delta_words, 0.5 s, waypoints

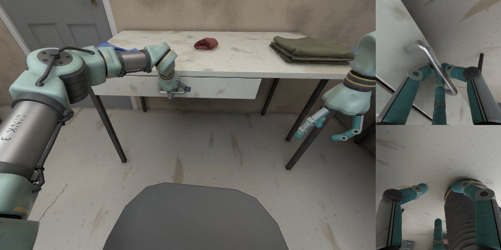R 407 339 347, 0 100 0, -30 0 -95, 81, tips 0 -30 146, 31 17 146, -70 40 147. L -74 383 649, 3 84 54, -4 54 -84, 0, tips 0 12 145, 4 2 145, -6 2 144. Base. Head 6 42. Camera 1071, 0 67 74, 100 0 0

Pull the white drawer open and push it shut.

R right 0 open 1t500500500i500500500m500500500 L up 4 away 2 tipaway 0 open 38t500519502i522483502m479484503 B500500500
